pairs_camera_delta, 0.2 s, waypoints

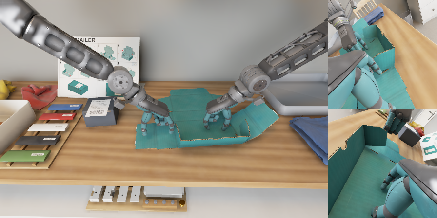R 195 70 710, 2 84 54, -99 -4 10, 28, tips 16 14 124, 16 71 124, 6 44 74, -10 40 66. L -20 78 644, 2 84 55, -100 6 -5, 51, tips 15 -2 124, 15 -92 125, 6 -44 75, -10 -40 66. Base. Camera 471, -1 -83 -55

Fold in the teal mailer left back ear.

R: position x=+2 y=+8 z=+8 rotation rx=+0.5 ry=+0.5 rz=-0.7 grip=+35 thumb thumb_x=-1 thumb_y=-17 thumb_z=-1 index index_x=-3 index_y=+36 index_z=-3 middle middle_x=+0 middle_y=+0 middle_z=+1 ring ring_x=+0 ring_y=+0 ring_z=+0 | L: position x=-2 y=+0 z=+0 rotation rx=+0.0 ry=-0.1 rz=+0.1 grip=+1 thumb thumb_x=+0 thumb_y=+0 thumb_z=+0 index index_x=+0 index_y=-1 index_z=+0 middle middle_x=+0 middle_y=+0 middle_z=+0 ring ring_x=+1 ring_y=+0 ring_z=+0 | base forward=+0 left=+0 turn_left=+0.0
